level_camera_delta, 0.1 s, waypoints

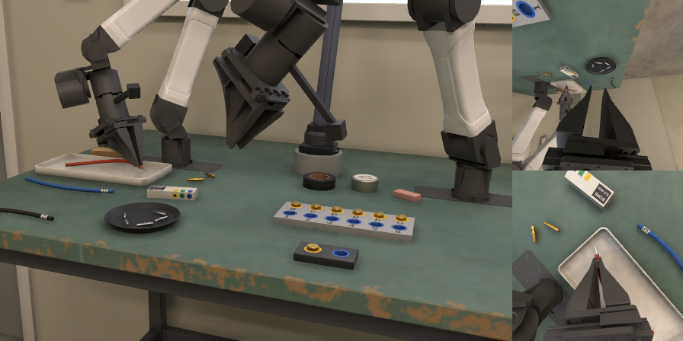R -224 271 1030, 29 90 -31, -74 1 -67, 6. L -21 165 747, -60 76 26, -58 -18 -80, 20. Camera 309, 1 27 96, 100 -2 0

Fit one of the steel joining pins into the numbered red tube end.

R500509500500500501499 L499500500501500499500
